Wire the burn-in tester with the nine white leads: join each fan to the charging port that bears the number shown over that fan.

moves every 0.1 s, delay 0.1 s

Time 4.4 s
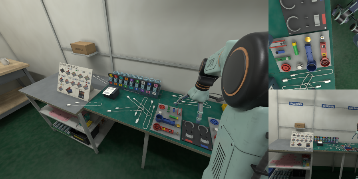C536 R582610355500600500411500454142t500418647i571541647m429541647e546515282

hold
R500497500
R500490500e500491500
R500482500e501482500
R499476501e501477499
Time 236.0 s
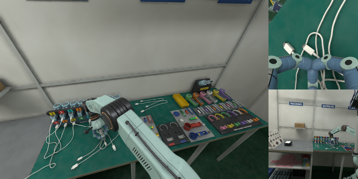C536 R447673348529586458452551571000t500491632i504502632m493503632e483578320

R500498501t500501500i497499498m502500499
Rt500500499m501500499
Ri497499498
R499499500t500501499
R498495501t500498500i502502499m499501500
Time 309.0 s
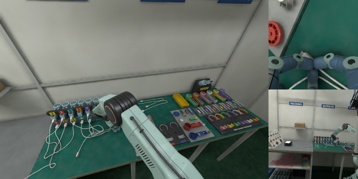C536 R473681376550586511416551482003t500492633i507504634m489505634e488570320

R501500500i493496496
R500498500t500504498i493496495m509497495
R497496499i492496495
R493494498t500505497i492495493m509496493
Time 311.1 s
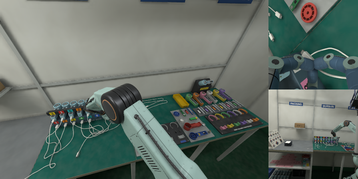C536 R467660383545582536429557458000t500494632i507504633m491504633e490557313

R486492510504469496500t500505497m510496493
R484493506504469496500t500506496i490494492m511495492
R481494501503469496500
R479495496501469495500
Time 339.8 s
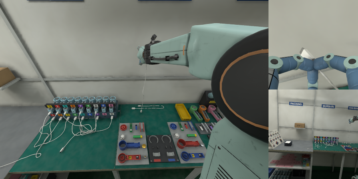C536 R513553415491533594561576479000t500493631i507504632m491504632e538512273

R495484500504505502500
R492481499504506504500
R480470494504510508500
R467461487503513512500
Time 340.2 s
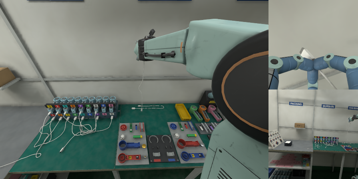C536 R510545415498528596555581477000t500493631i507504632m491504632e538512273

R457463480500514515500
R452471474497513516500
R450481469494510515500
R449488464491506515500
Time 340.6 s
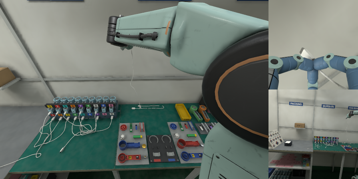C536 R491530406511531595531590468000t500493631i507504632m491504632e535513274

R452495461490501513500
R455503458489498512500
R460511455489496511500
R463518454489496511500
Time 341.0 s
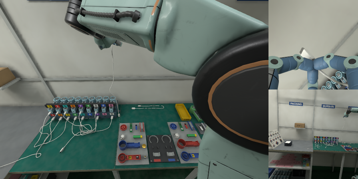C536 R470530388505546589513588454000t500493631i507504632m491504632e531513275

R468525455489497510500
R470532457489497507500
R473538459490497505500
R474543462492498503500
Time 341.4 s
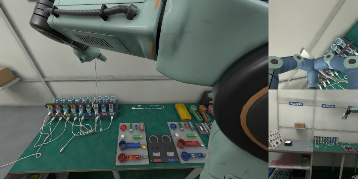C536 R455542367495559580504581441000t500493631i507504632m491504632e533513271

R475547466494499502500
R474550470495500502500
R474552474495501502500
R474553478496502502500
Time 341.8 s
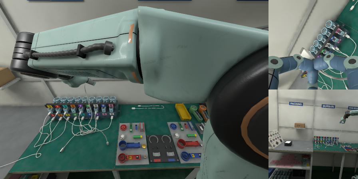C536 R444562353492565575502576435000t500493631i507504632m491504632e530513271

R473555482497502500500
R471556485
R470556490499500499500
R471557495
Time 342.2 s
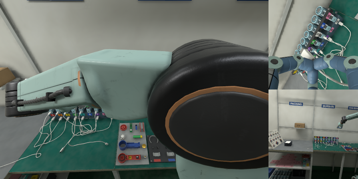C536 R432587345494568573500573432000t500493631i507504632m491504632e518517274

R474558501500499499500
R478559505
R485560511500499499500
R493560516
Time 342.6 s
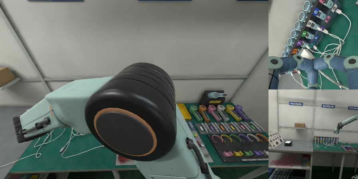C536 R422612346495568573502573432000t500493631i507504632m491504632e500525278

R503559520499499500500
R511557523498498500500
R517556527498498499500
R520553529498499499500
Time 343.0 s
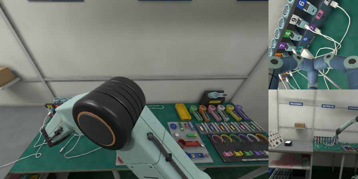C536 R424638355494569572504572431000t500493631i507504632m491504632e490535286

R522551530498501500500
R521548531499503500500
R519544531500503500500
R517539529500503500500
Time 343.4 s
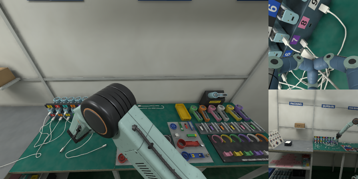C536 R433660368497571570502570429000t500493631i507504632m491504632e485546297

R514532524501503500500
R510525519501503500500
R507518514
R505512509501501501500
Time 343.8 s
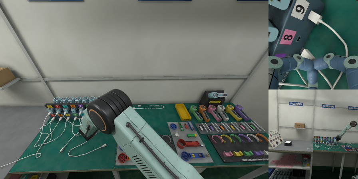C536 R439673378500571571499571429000t500493631i507504632m491504632e482557305

R503505504
hold
hold
hold
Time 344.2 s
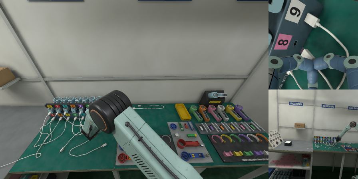C536 R440676380500570571498571430000t500493631i507504632m491504632e482560307

hold
hold
hold
hold
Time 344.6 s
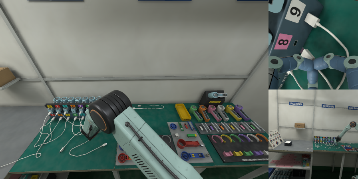C536 R440675380500570571498571430000t500493631i507504632m491504632e482560307

hold
hold
hold
hold
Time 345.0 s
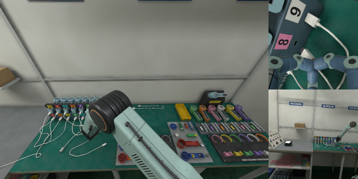C536 R440675380500570571498571430000t500493631i507504632m491504632e482560307

hold
hold
hold
hold
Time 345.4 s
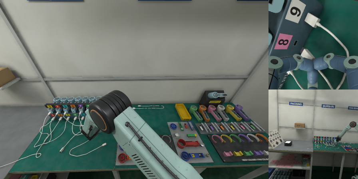C536 R440675380500570571498571430000t500493631i507504632m491504632e482560307

hold
hold
hold
hold
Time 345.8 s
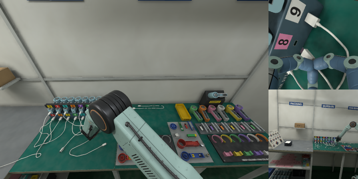C536 R440675380500570571498571430000t500493631i507504632m491504632e482560307

hold
R500500504501500499500
R500500508503500498500
R500500510504499498500
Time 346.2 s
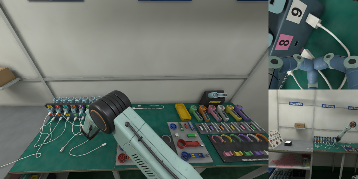C536 R440675381501569572499572431000t500493631i507504632m491504632e482560308

R500500510504499498500
R500501508
R499501506501500499500
hold
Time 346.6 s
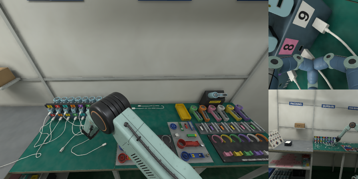C536 R440676385502566575502575434000t500493631i507504632m491504632e481563309

R500500501
hold
hold
hold
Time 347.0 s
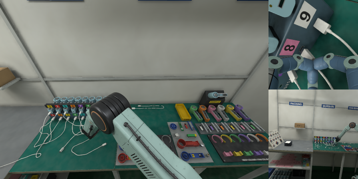C536 R440676385502566575502575434000t500493631i507504632m491504632e481563309

hold
R500501501
R500502502500500501500
R500502502
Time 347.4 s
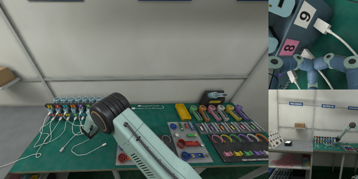C536 R440676385502566575502575434000t500493631i507504632m491504632e481563309

R499502502
R499501503
R500501503
R500500504
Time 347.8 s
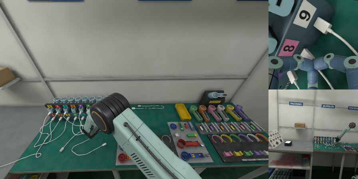C536 R440676386501566575501575434000t500494630i507504632m491504632e481564310

R500500504
R500500504
R500500505
hold
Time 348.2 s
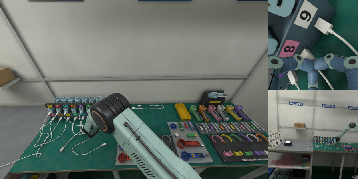C536 R440676387501566575501575434000t500494630i507505632m491505632e481564310

hold
hold
hold
hold
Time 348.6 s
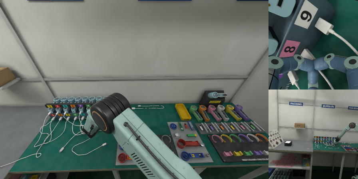C536 R440676387501566575501575434000t500494630i507505632m491505632e481564310

R501500506t500505497i490493492m511494492
R501500508t500507496i487492490m513492490
R500501510t500507495i487491489m514492489
R500501511i486491489
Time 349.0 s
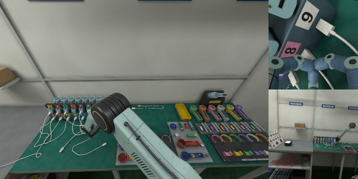C536 R440676388501566575501575434000t500495630i507505632m491505632e481564311

R500500510
R500500512501500500500
hold
hold
